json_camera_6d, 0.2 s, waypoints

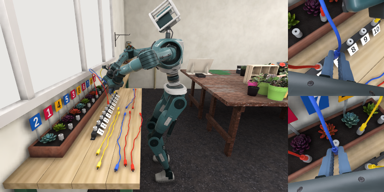R -336 -87 1255, -58 59 55, 32 -46 83, 11. L -246 -31 1137, -45 60 66, 76 -14 64, 11. Base. Camera 466, 1 -94 -33
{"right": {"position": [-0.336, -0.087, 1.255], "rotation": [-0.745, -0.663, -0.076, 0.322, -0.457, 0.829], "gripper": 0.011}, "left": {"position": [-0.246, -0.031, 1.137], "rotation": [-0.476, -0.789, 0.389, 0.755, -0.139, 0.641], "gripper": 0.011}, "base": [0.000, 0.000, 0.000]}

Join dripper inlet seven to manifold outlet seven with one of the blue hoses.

{"right": {"position": [-0.357, -0.084, 1.269], "rotation": [-0.662, -0.749, 0.031, 0.431, -0.346, 0.833], "gripper": 0.000}, "left": {"position": [-0.252, -0.011, 1.152], "rotation": [-0.489, -0.823, 0.290, 0.722, -0.195, 0.663], "gripper": 0.000}, "base": [0.000, 0.000, 0.000]}
